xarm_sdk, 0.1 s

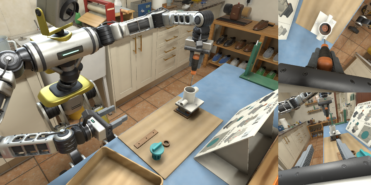R 423 -3 989, 0 100 -6, 100 0 1, 65. L 464 428 1050, -1 0 -100, -95 -30 1, 29. Base. Camera 881 -318 1494, -59 55 -60, 69 73 -1
right.set_servo_cartesian([422.6, -3.3, 988.7, 174.9, -86.4, 95.0])
right.set_gripper_position(505)
left.set_servo_cartesian([464.5, 427.6, 1049.9, 179.6, -0.1, -72.7])
left.set_gripper_position(223)
base.move(0.0, 0.0, 0.0)

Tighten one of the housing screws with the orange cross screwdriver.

right.set_servo_cartesian([422.4, -3.3, 989.0, 174.7, -86.5, 95.2])
left.set_servo_cartesian([464.5, 427.6, 1038.8, 179.6, -0.1, -72.7])
left.set_gripper_position(146)
